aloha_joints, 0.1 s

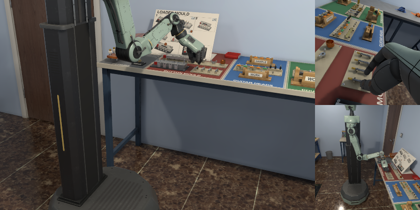R joints -74 10 102 -32 -90 85, 324 498 60, 0 34 -94, 98 -17 -6, 6, tips 19 38 149, 21 73 150, 8 52 90, -13 48 80. Torso joints 682. Base. Camera 758 -1225 555, -33 86 -40, 93 36 2
[-1.299, 0.179, 1.780, -0.557, -1.572, 1.487, 0.05, 0.019, 0.038, 0.149, 0.021, 0.073, 0.150, 0.008, 0.052, 0.090, -0.013, 0.048, 0.080, 0.682, 0.000, 0.000, 0.000]

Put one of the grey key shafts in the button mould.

[-1.302, 0.178, 1.753, -0.557, -1.547, 1.505, 0.05, 0.019, 0.038, 0.149, 0.021, 0.074, 0.150, 0.008, 0.052, 0.090, -0.013, 0.048, 0.080, 0.682, 0.000, 0.000, 0.000]
